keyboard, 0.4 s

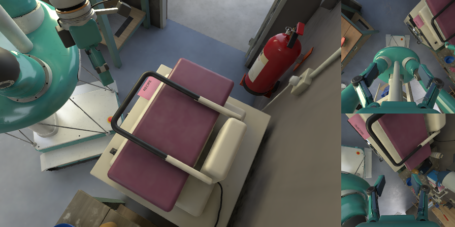R -153 476 292, 15 93 -34, 48 -37 -80, 65. L -262 280 583, 0 100 0, 28 0 -96, 96. Camera 827, 2 93 37, 100 -2 0

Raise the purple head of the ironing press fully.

R> d8 f66 w56 k10 q7 l3
